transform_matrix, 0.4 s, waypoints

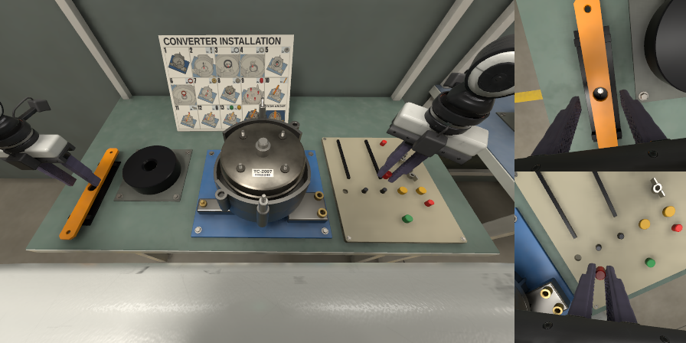R 385 -319 126, 0 0 -100, -60 -80 0, 15. L 411 497 49, 0 0 -100, 0 -100 0, 61. Base. Head 0 57. Camera 140 0 519, 54 0 -84, 0 -100 0
right matrix: 0.803 -0.596 -0.003 0.385 -0.596 -0.803 -0.002 -0.319 -0.001 0.004 -1.000 0.126; gripper: 0.015
left matrix: 1.000 -0.004 -0.001 0.411 -0.004 -1.000 0.003 0.497 -0.001 -0.003 -1.000 0.049; gripper: 0.061
base: 0.000 0.000 0.000
head: -0.002 1.000

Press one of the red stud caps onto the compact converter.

right matrix: 0.803 -0.596 -0.002 0.415 -0.596 -0.803 0.006 -0.186 -0.005 -0.003 -1.000 0.182; gripper: 0.008
left matrix: 1.000 -0.004 0.000 0.411 -0.004 -1.000 0.002 0.497 0.000 -0.002 -1.000 0.049
head: 0.000 0.999
